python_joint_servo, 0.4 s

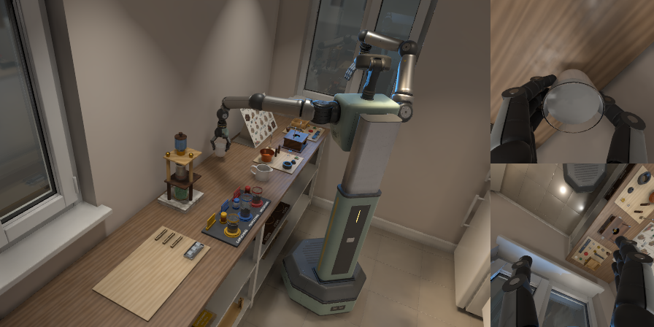R joints 156 12 -141 80 -83 66 40, 525 -193 562, 0 0 -100, 0 100 0, 126, tips 0 -75 145, 23 74 147, 0 74 147, -23 74 147. L joints 89 61 -123 43 -68 22 -16, 468 692 86, -6 1 -100, 3 100 1, 65, tips 0 43 145, 23 -32 146, 0 -40 147, -23 -32 146. Torso joints 795. Base. Camera -1521 1024 1198, 83 -21 -52, -19 -98 9
right.servo_j([2.716, 0.213, -2.468, 1.398, -1.455, 1.147, 0.706])
right.gripper.move(0.126)
right.move_thumb(0.000, -0.075, 0.145)
right.move_index(0.023, 0.074, 0.147)
right.move_middle(0.000, 0.074, 0.147)
right.move_ring(-0.023, 0.074, 0.147)
left.servo_j([1.552, 1.072, -2.146, 0.754, -1.191, 0.389, -0.276])
left.gripper.move(0.065)
left.move_thumb(0.000, 0.043, 0.145)
left.move_index(0.023, -0.032, 0.146)
left.move_middle(0.000, -0.040, 0.147)
left.move_ring(-0.023, -0.032, 0.146)
torso.move(0.795)
base.move(0.000, 0.000, 0.000)

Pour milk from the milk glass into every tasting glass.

right.servo_j([2.716, 0.215, -2.467, 1.400, -1.455, 1.146, 0.707])
left.servo_j([1.556, 1.074, -2.146, 0.758, -1.194, 0.385, -0.276])
left.gripper.move(0.050)
left.move_thumb(0.000, 0.022, 0.141)
left.move_index(0.023, -0.021, 0.144)
left.move_middle(0.000, -0.026, 0.145)
left.move_ring(-0.023, -0.023, 0.145)
